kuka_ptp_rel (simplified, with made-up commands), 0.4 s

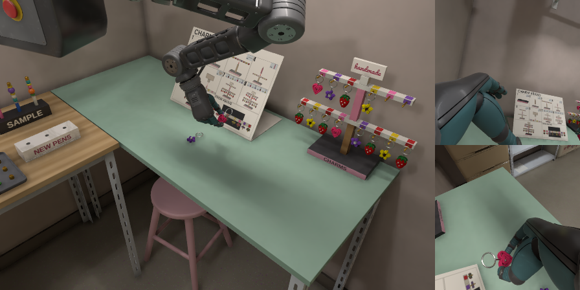R joints 63 59 -118 128 40 -92 -105, 289 -330 123, 60 -30 -74, -78 -42 -46, 14, tips 15 27 124, 16 67 125, 6 45 63, -10 43 55. L joints -52 4 40 140 109 -69 -29, 242 254 328, 15 -84 -52, -92 7 -38, 96, tips 15 12 123, 21 -106 124, 4 -106 125, -13 -107 122. Torso joints 515. Base. Camera -551 -703 724, 72 33 -61, 41 -91 0

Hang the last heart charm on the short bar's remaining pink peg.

R: PTP_REL {A1 -0.25, A2 15.56, A3 -2.88, A4 1.63, A5 -17.70, A6 4.03, A7 -6.01}
R: GRIP(0.0)
